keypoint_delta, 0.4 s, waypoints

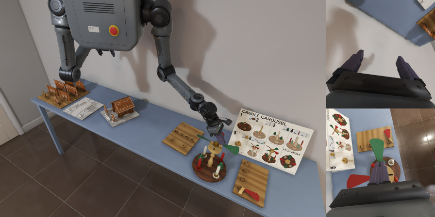R 351 725 689, 47 84 -27, -50 0 -87, 3. L -422 516 1402, 7 83 56, -99 0 13, 94. Base. Camera 1755, 2 59 80, 100 -4 0

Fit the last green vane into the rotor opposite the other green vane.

R500497502497500496502500504 L500500500 B500500500
